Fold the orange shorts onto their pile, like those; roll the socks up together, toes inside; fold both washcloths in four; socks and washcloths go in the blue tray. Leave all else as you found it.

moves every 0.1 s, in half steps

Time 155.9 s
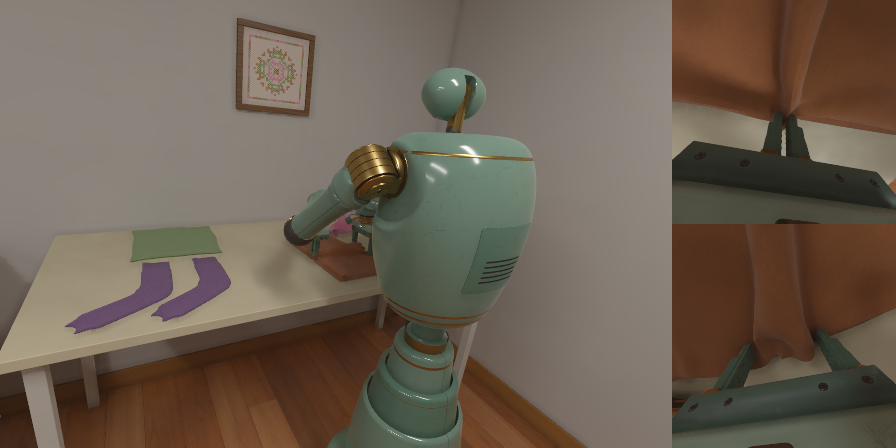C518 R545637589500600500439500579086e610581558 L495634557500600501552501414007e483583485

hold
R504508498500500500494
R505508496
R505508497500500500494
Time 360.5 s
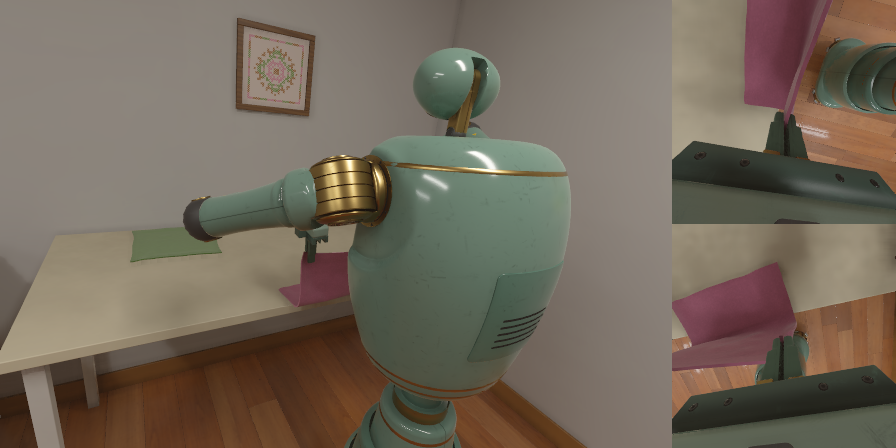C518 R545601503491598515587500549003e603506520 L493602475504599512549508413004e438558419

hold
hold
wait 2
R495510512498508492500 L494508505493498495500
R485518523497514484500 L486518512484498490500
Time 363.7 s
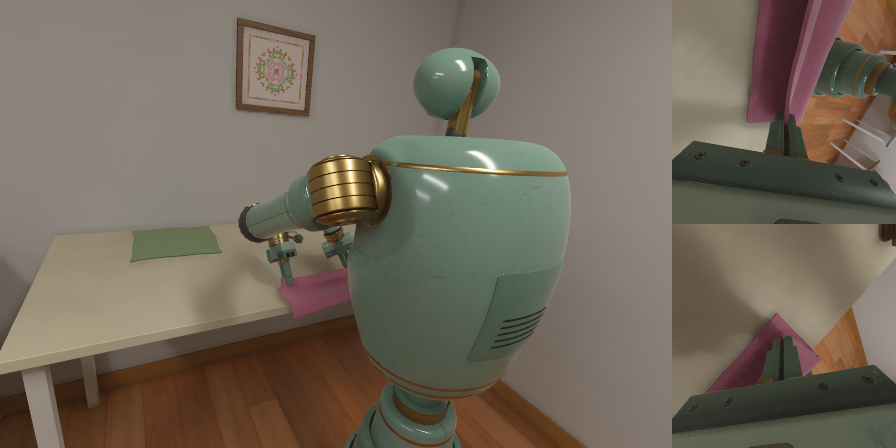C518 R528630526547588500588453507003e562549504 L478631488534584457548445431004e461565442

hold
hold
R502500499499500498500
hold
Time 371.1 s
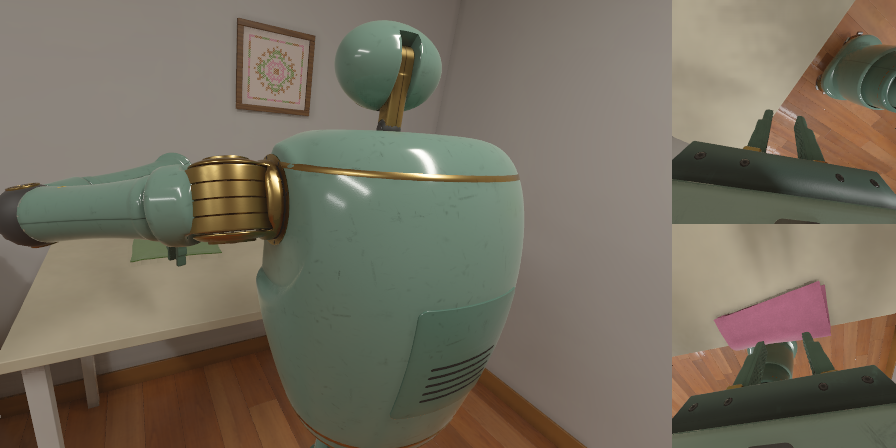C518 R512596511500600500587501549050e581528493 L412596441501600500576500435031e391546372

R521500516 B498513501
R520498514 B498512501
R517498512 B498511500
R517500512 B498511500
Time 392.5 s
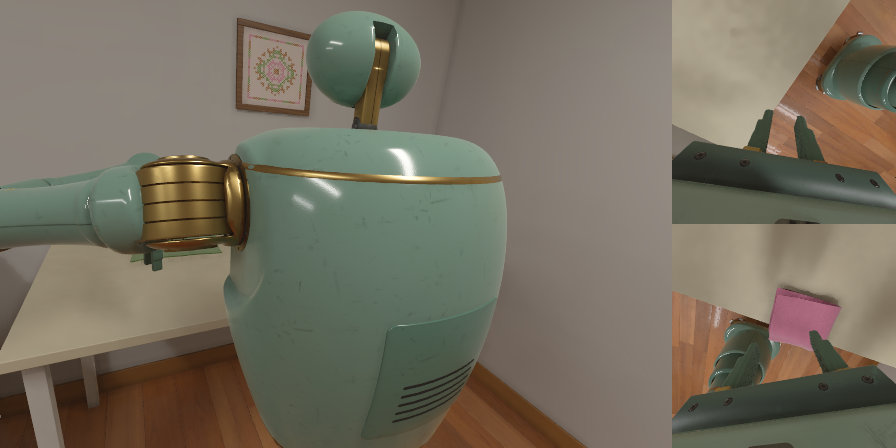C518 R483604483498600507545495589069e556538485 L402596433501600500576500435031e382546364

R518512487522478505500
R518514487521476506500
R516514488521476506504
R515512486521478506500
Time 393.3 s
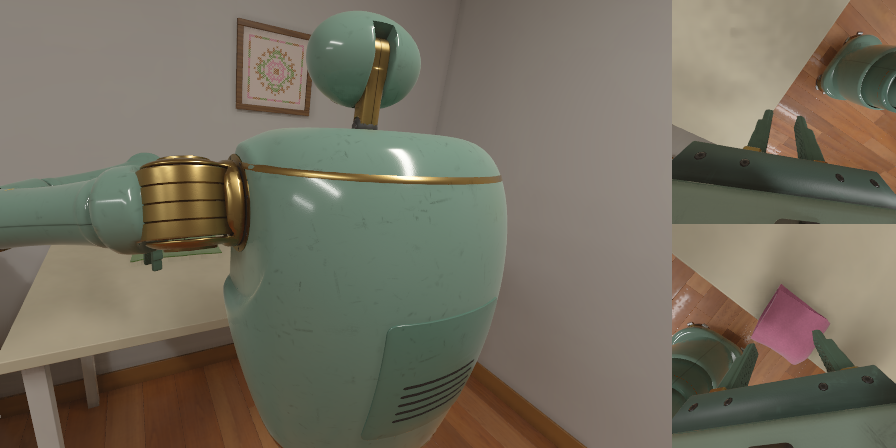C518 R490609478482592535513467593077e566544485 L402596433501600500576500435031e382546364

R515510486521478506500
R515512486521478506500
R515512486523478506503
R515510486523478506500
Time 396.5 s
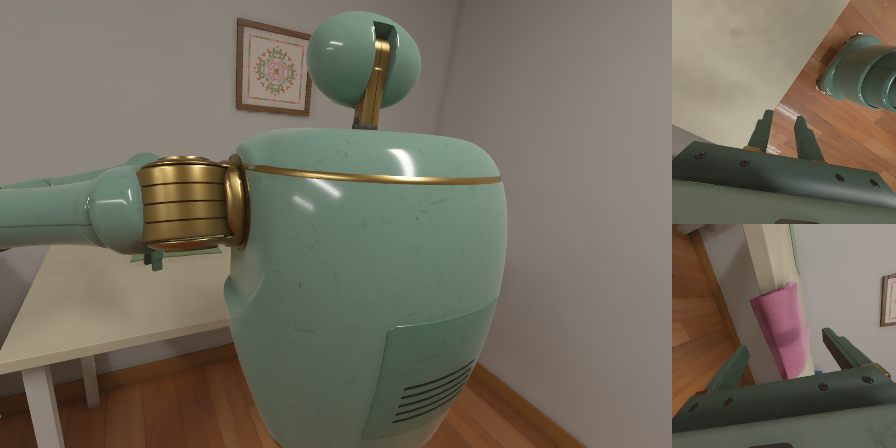C518 R501638475443517581490401514102e571579467 L402596433501600500576500435031e382546364

R484500521
R485500523
R486500522e501498502
R487500520e504500500
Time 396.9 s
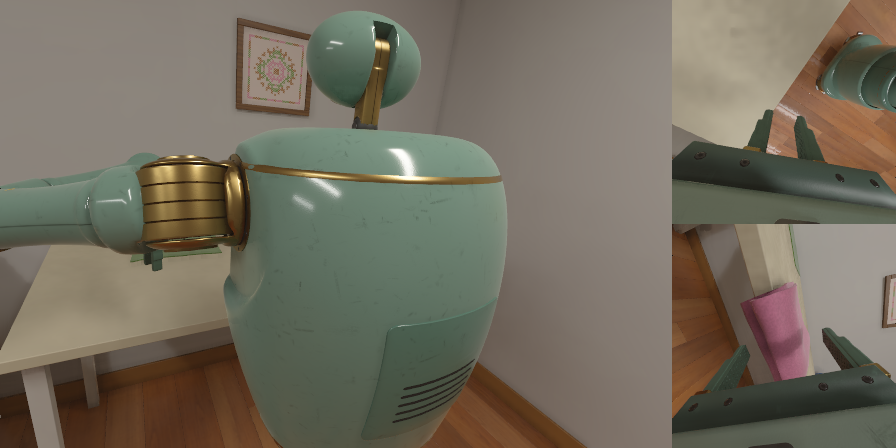C518 R498638479443517580490401514102e569578468 L402596433501600500576500436031e382546364

R493500512
hold
hold
hold
R501498497500500500492
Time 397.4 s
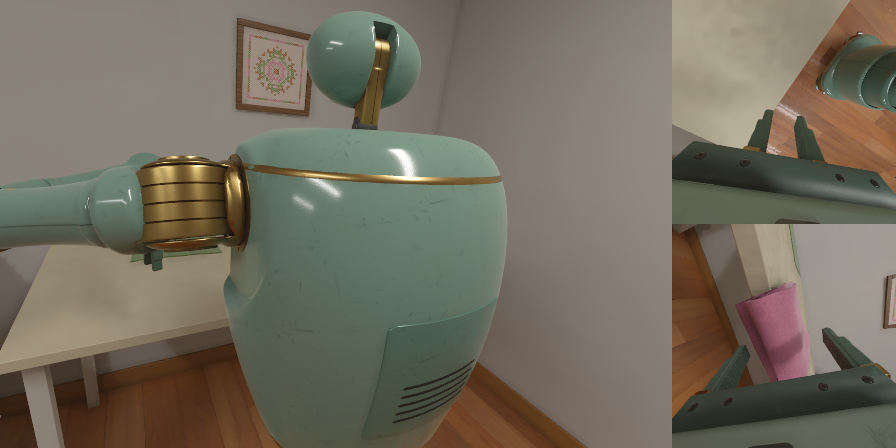C518 R497638482443517580490402514102e569578468 L402596433501600500576500435031e382546364

hold
hold
hold
R500500500500500500492
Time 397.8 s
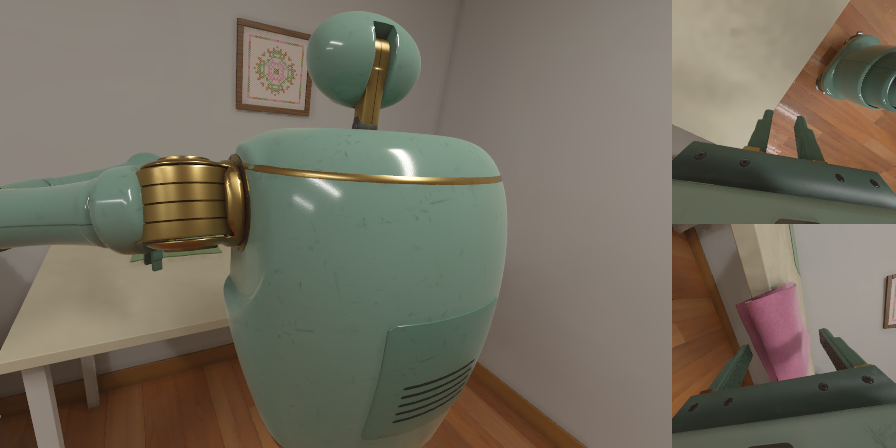C518 R497638481443517580490402514094e570578468 L402596433501600500576500435031e382546364

hold
R501498497
hold
R502498499500500500492
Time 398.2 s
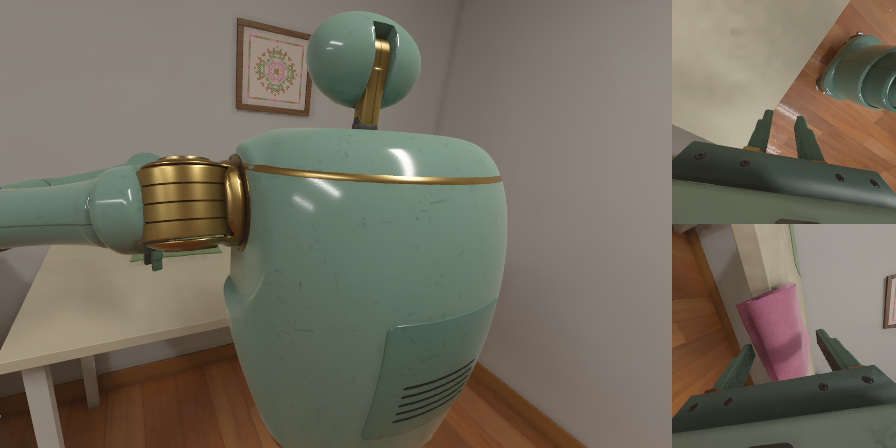C518 R497638481443517580490402514086e570578468 L402596433501600500576500435031e382546364

hold
hold
hold
R499500498500500500492
hold
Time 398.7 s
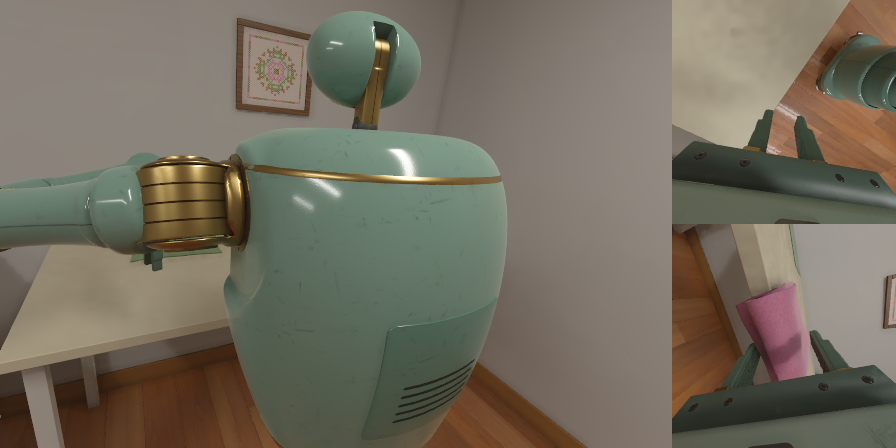C518 R497638481443518580490402514070e570578468 L402596433501600500576500435031e382546364

R501498497
R502498499
R502498499500500500492
hold
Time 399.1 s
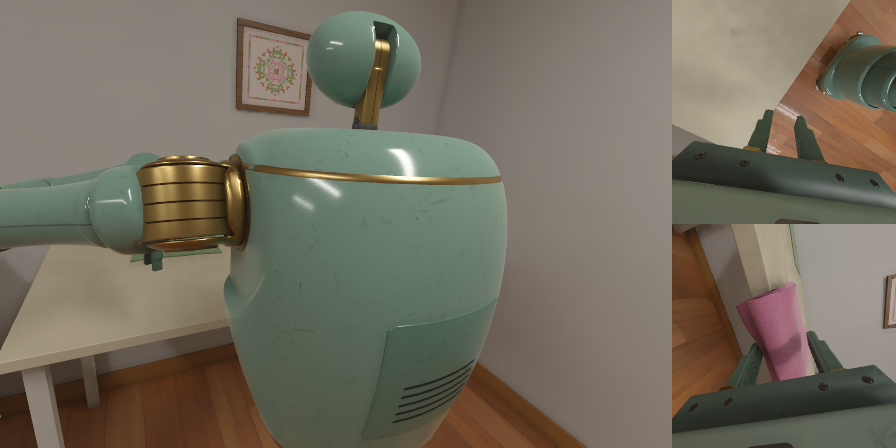C518 R497638481443518580490402515062e570578468 L402596433501600500576500435031e382546364

R501498497500500500491
R503498496
R503498496500500500492
R503496496
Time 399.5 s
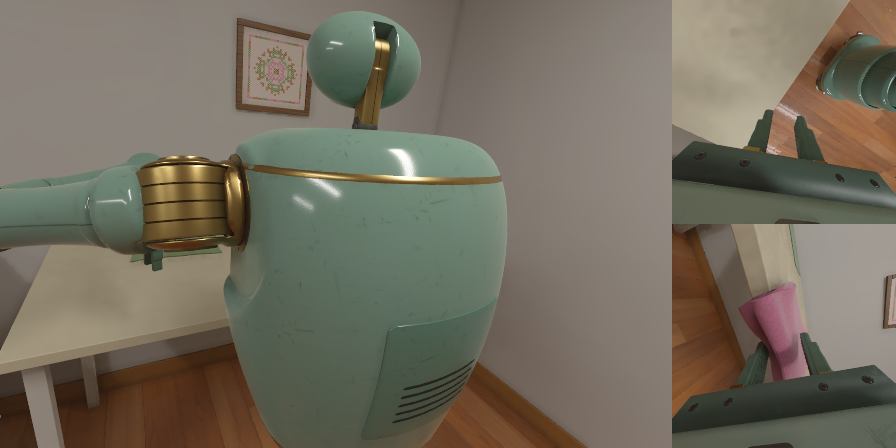C518 R497637480443518580490402515045e570578468 L402596433501600500576500435031e382546364

R503496496500500500491
R503498496
R503498496500500500490
R502498499500500500490
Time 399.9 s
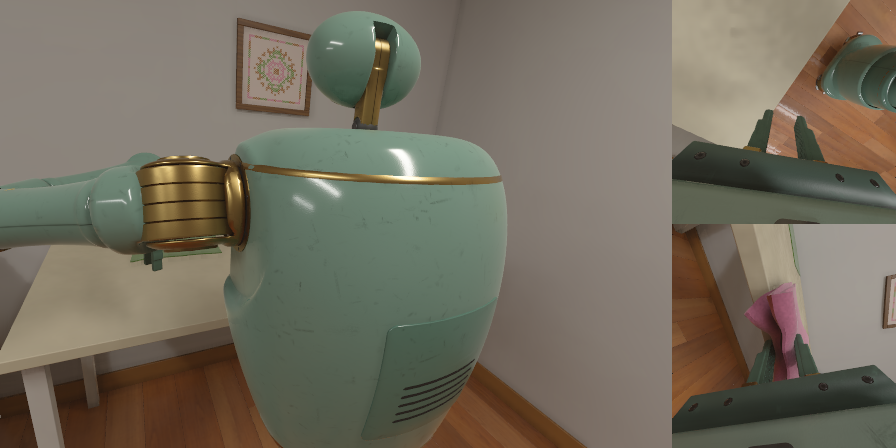C518 R498637480443518580490402515027e571578468 L402596433501600500576500435031e382546364

R502496499500500500493
hold
R501498497500500500492
R501498497
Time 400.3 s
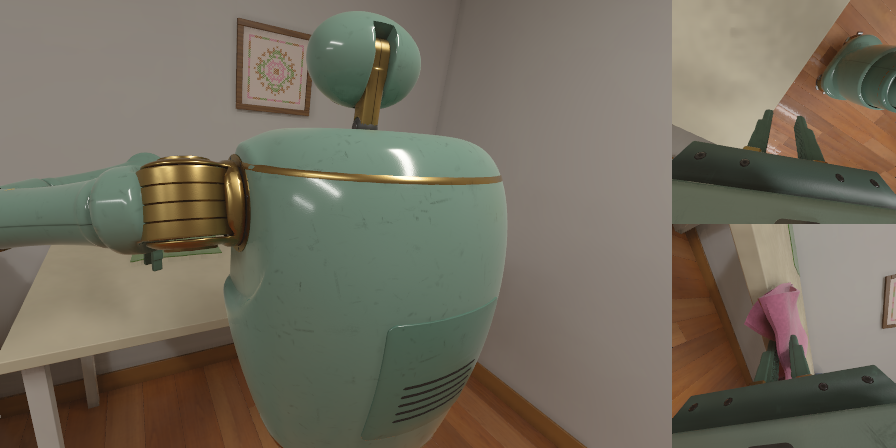C518 R498636480443518580490402515015e571578468 L402596433501600500576500435031e382546364

R501498497500500500493
R500498500500500500493
R500498500500500500494
R502498499500500500494
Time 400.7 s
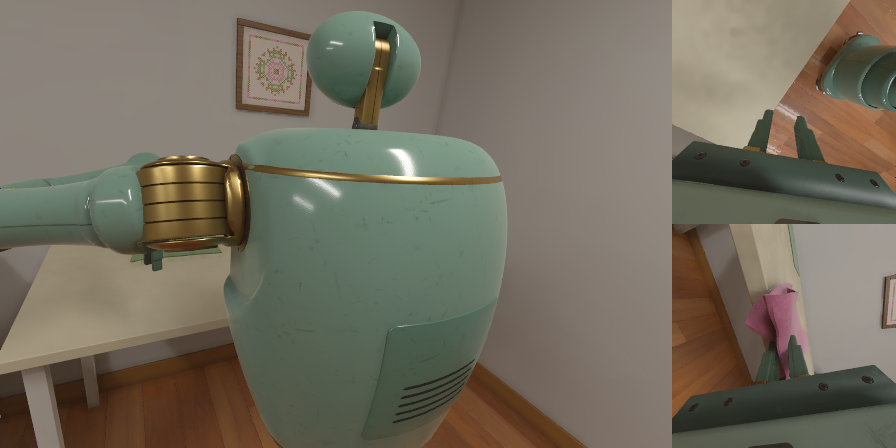C518 R498636479443518580490402514012e571578468 L402596433501600500576500435031e382546364

R502500499500500500494
R500500500
hold
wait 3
R499480503490502494500
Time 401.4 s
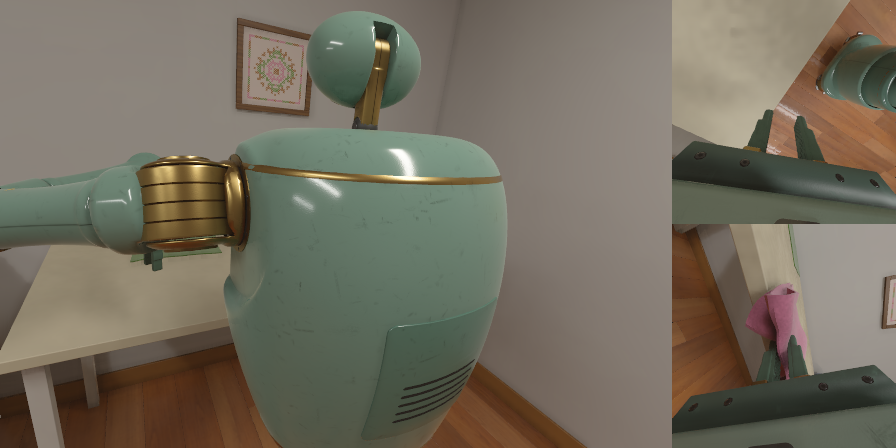C518 R498636479443518580490402514011e571578468 L402596433501600500576500435031e382546364

R499460503480502487500
R497452504478500486500e515444535
R497452504478498486500e510442533
R497458508477500485500
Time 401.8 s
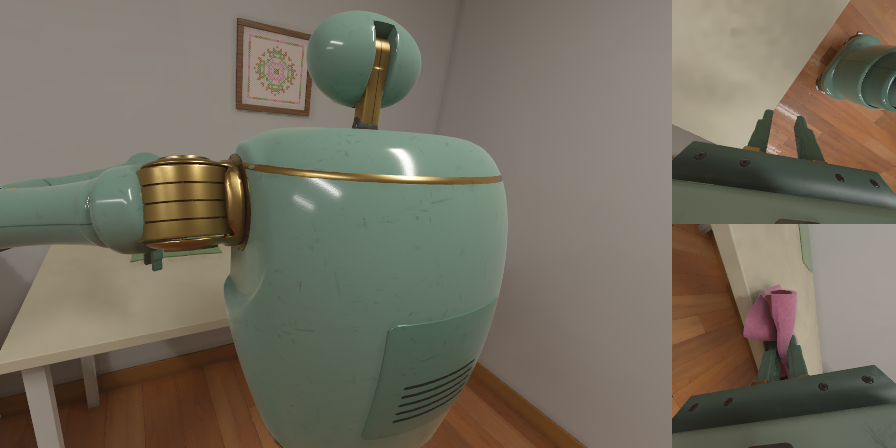C518 R497627480446535576480407529011e575567475 L402596433501600500576500436031e382546364

R495462512477502485500
R493462512479502484500
R493462512479502484500
R493464512477502485500
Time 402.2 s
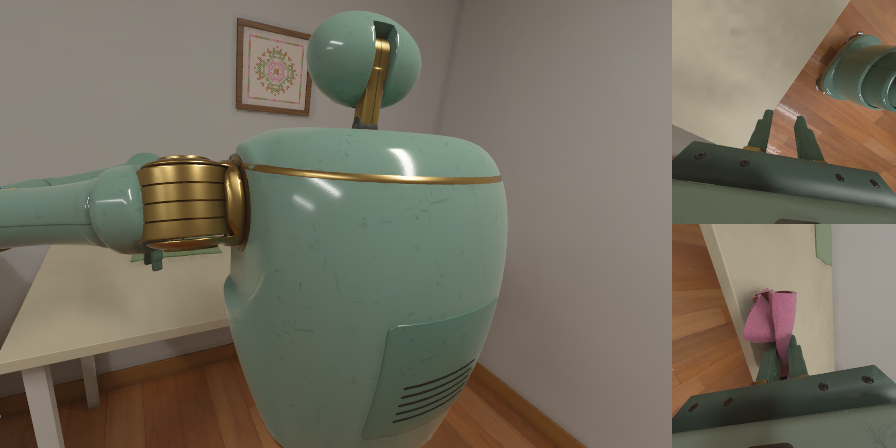C518 R496618483453553570470415544011e576556480 L402596433501600500576500435031e382546364

R495464512477502485500e496442520
R495462512477502485500
R495460512477504485500
R497458513475508486500
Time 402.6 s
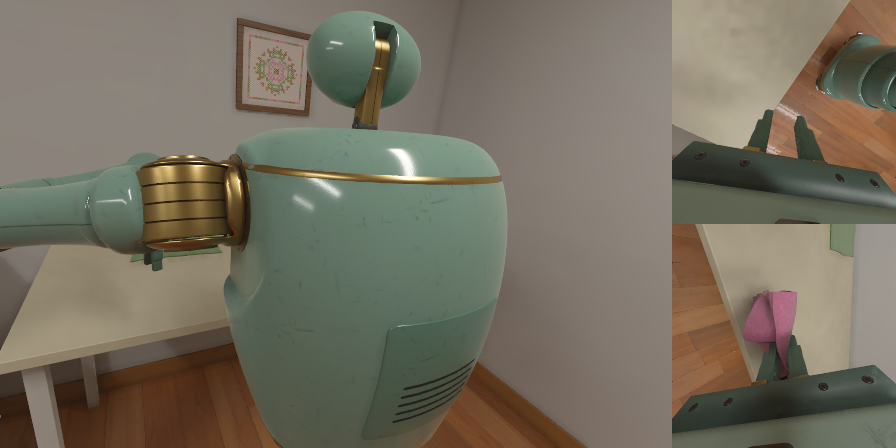C518 R495610486460569561462428558011e576544483 L402596433501600500576500435031e382546364

R502454513472510485500
R504450513471512485500
R506452513471514485500
R506450513471514485500
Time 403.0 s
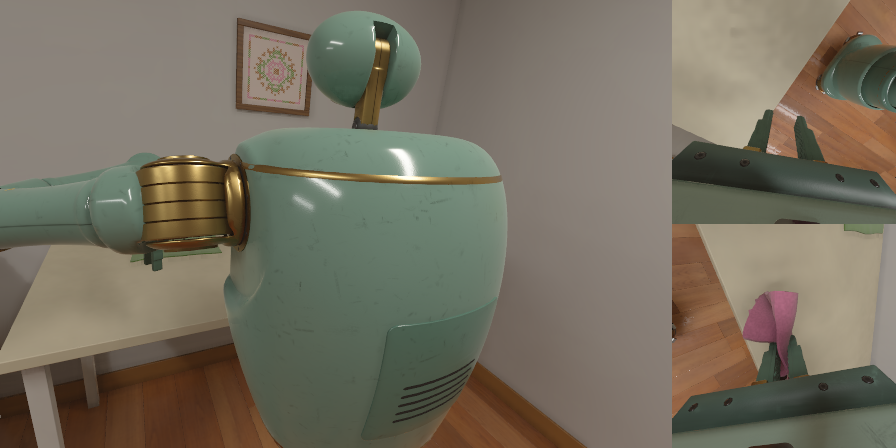C518 R495600489473584548461445574011e576532485 L402596433501600500576500435031e382546364

R504450513471514485500
R504450513472514485500
R503450512472514485500
R503450512471514485500e483450497
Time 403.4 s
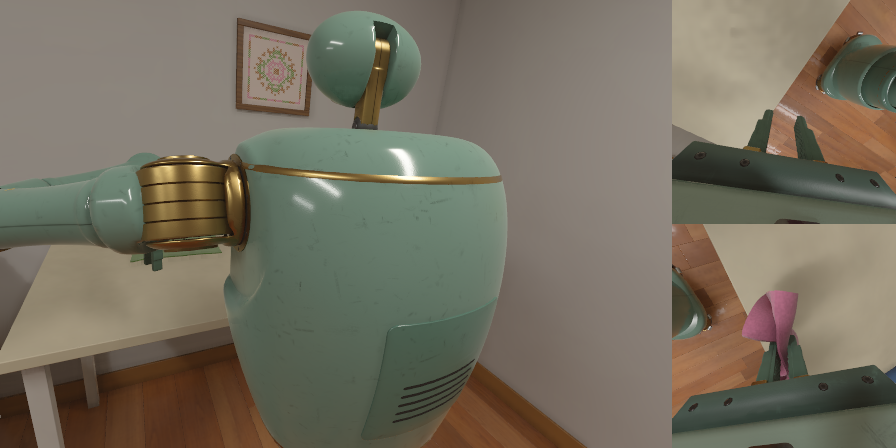C518 R496589491486594532464465587011e574521485 L402596433501600500576500435031e382546364

R503452510471512487500
R503468505483508493500
hold
hold
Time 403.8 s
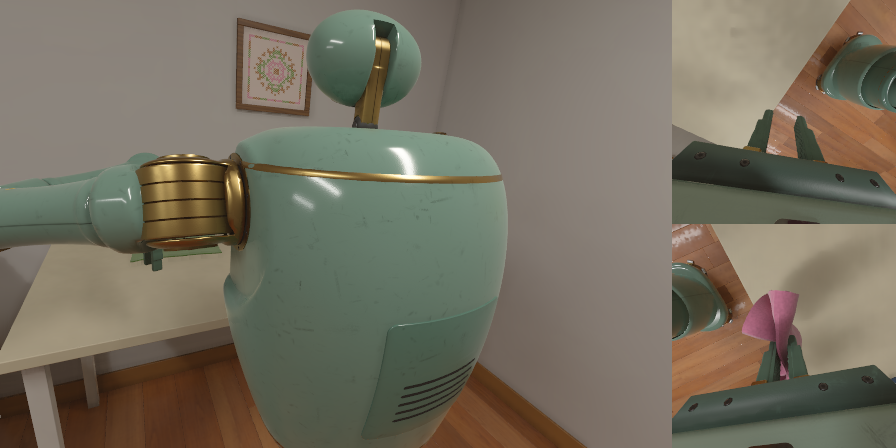C518 R496582493493598520468478592011e572515484 L402596433501600500576500436031e382546364

R502500499497500499500
hold
hold
hold
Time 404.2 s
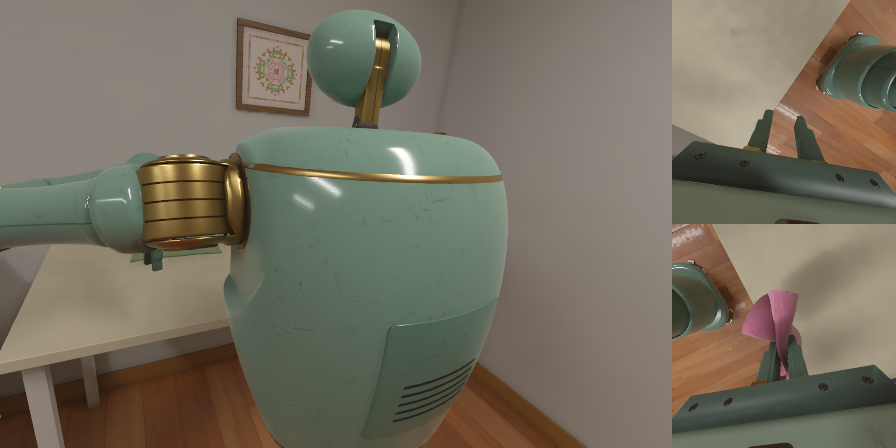C518 R497582493493598520468479592011e572515484 L402596433501600500576500435031e382546364

hold
hold
R501500497497502499500
hold
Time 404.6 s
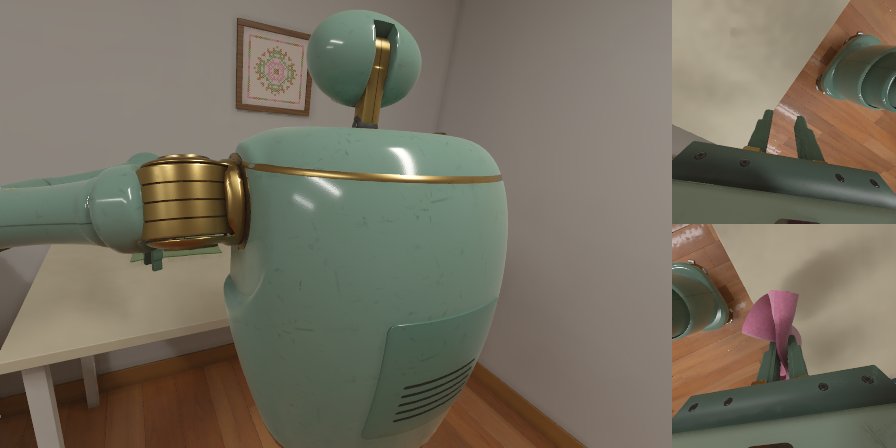C518 R497582493493598520468479592011e572515484 L402596433501600500576500435031e382546364

hold
R500498500
hold
hold
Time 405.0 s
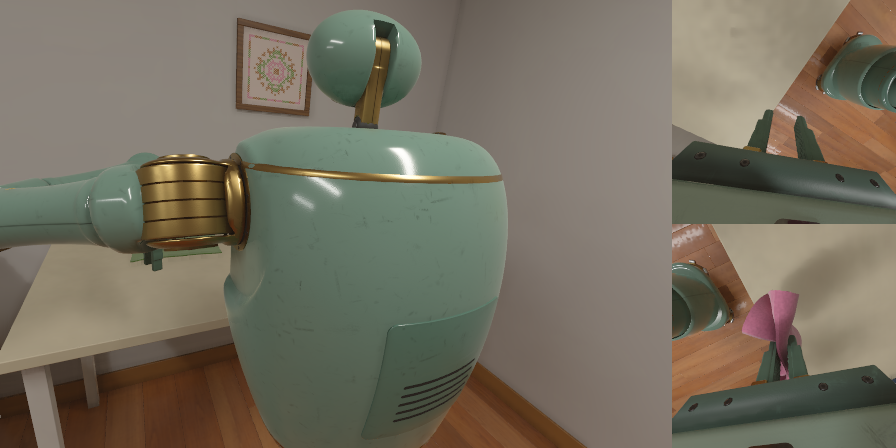C518 R497582493493598519468480593011e572515484 L402596433501600500576500435031e382546364

hold
hold
hold
hold
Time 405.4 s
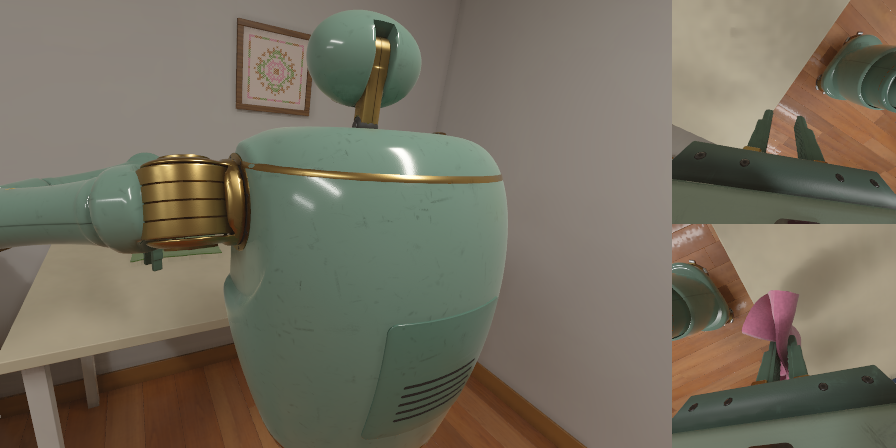C518 R496582493493598519468479593011e572515484 L402596433501600500576500435031e382546364

B500498501
B501494502
B501490504
B502484505
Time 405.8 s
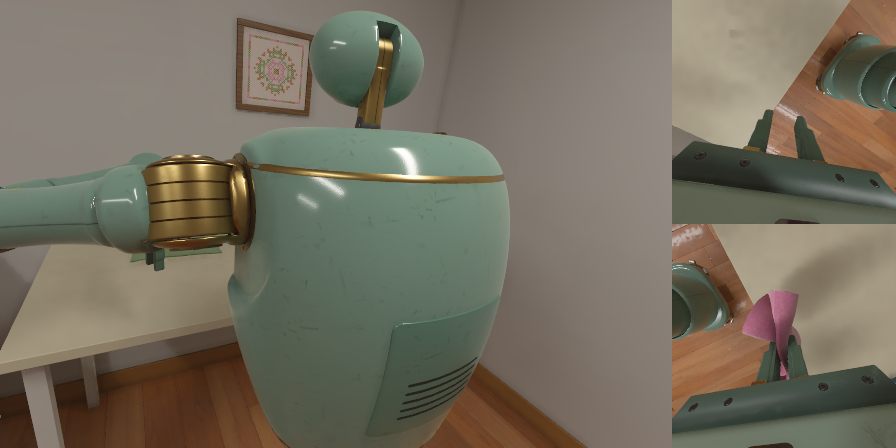C518 R497582494493598519468479592011e573515486 L403596434501600500577500436031e384546364

B502479507
B503474509
B504469511
B504464513
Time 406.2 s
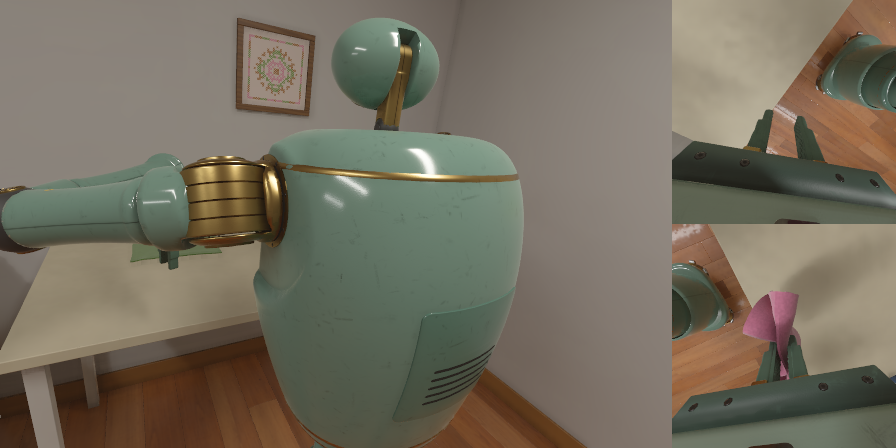C518 R503582500492598519466479592011e579515494 L411596438501600500578500438031e393546368

B505459514
B505456516
B506452517
B507448518
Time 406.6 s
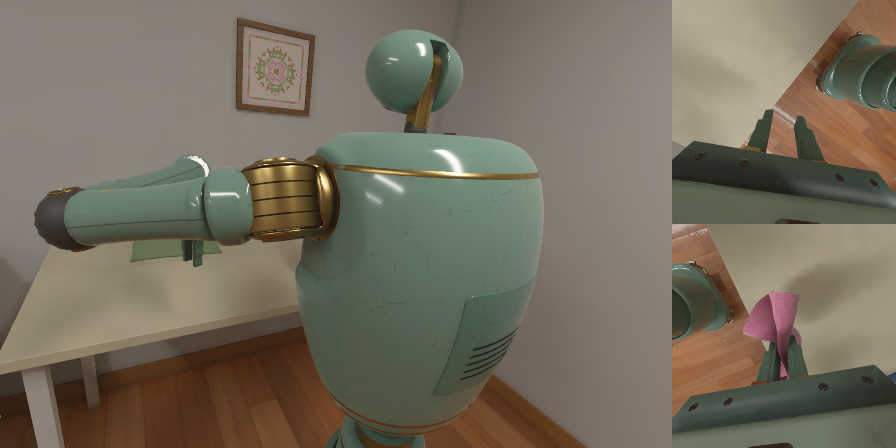C518 R512582511492598519461479590011e588515509 L423596444501600500581500442031e408546373

B507445519
R502500499499498498500 B507441521
B507440521
B508437522
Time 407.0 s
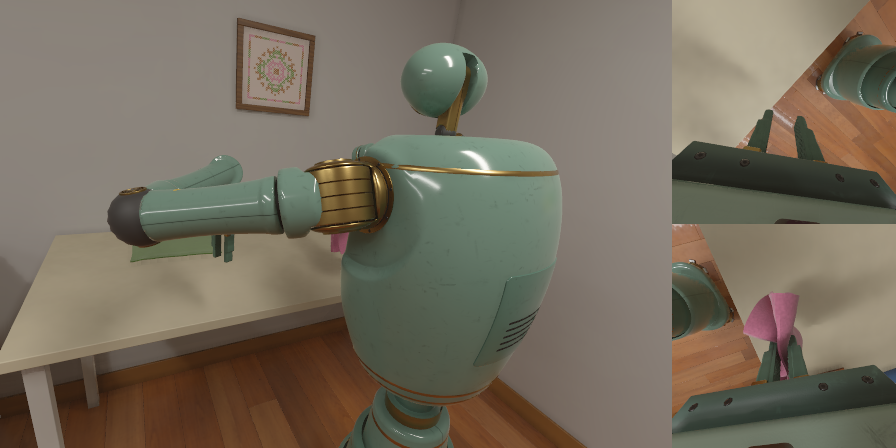C518 R524582526491598518456480587011e599515528 L439596454501600500585500447031e428546382

B508434523
B508434523
R502498499500498500500 B509433524
B509431525
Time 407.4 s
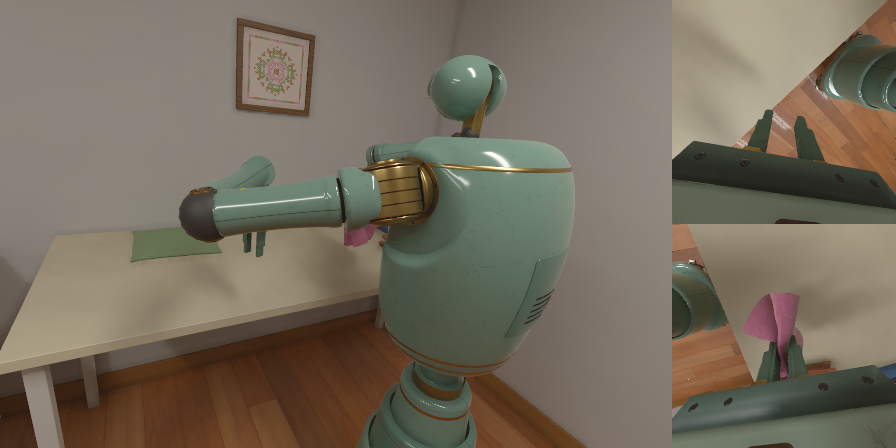C518 R536582543490598517449480584011e611515551 L456596466501600500588500453031e451546393

B509432524
B509432523
B509431524
B508434523
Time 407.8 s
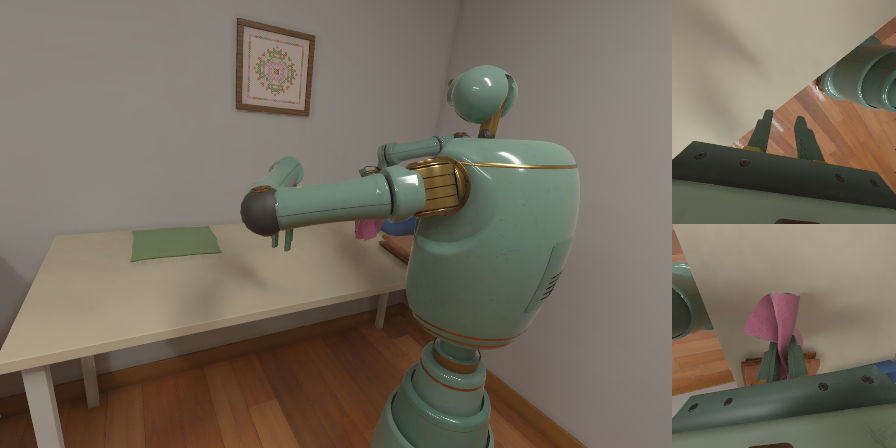C518 R547582563488598517443480580011e621515576 L473596480500600500592500460031e473546407

R499498498500498500500 B508435523
B508437523
B508439522
B508439521
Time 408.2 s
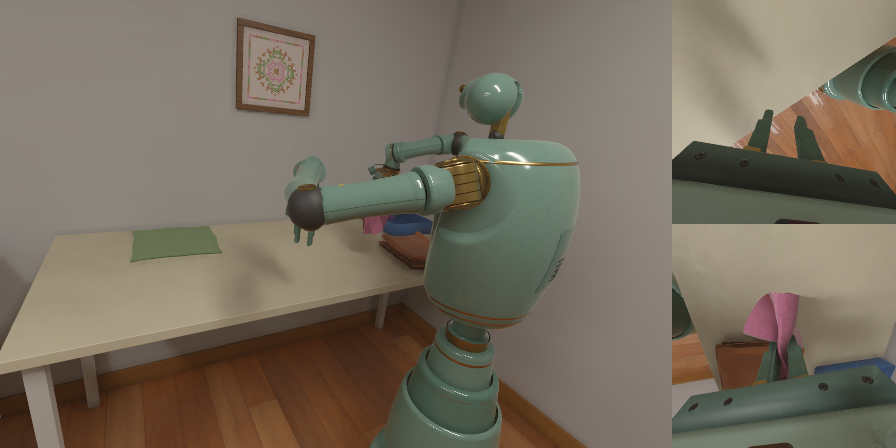C518 R555582582487598516438480576011e629515600 L488596493500600500594500466031e493546421

B507444519
B506446519
B506451517
B506453516
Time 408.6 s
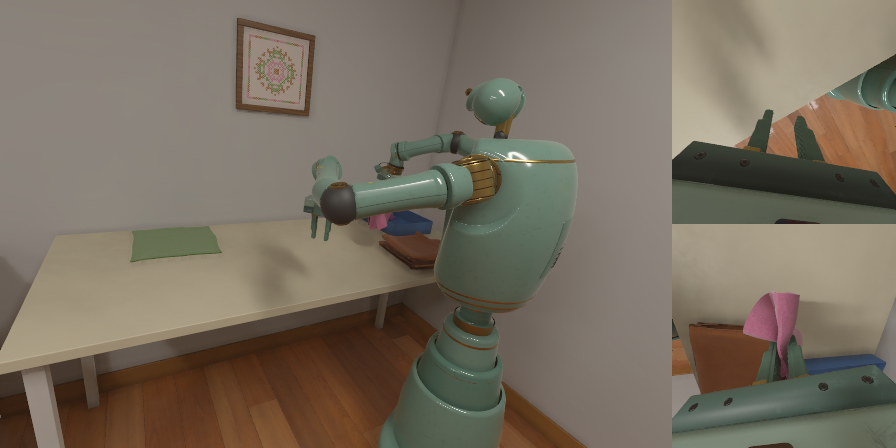C518 R561582596486598515434480572011e634515621 L498596504500600500596500471031e509546434

R500500500 B505458515
B504462514
B504467511
B503472510
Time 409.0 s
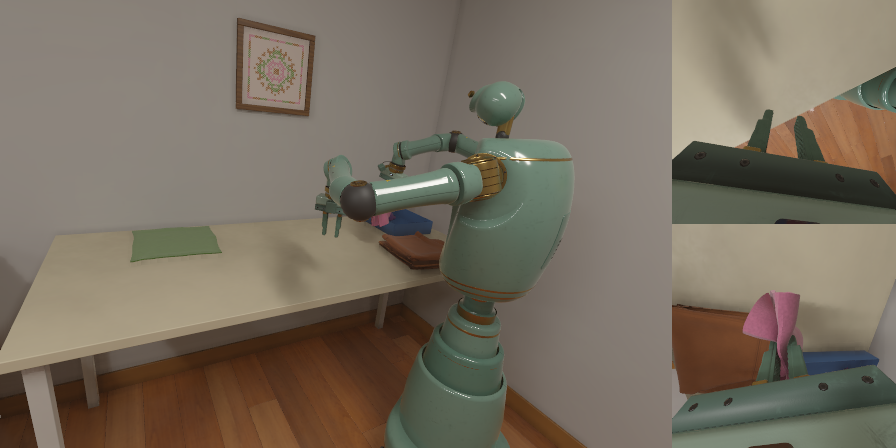C518 R566582610485598514431480569011e637515635 L508596515500600500597500476031e519546444

B503477508
B502482506
B501487505
B501492503
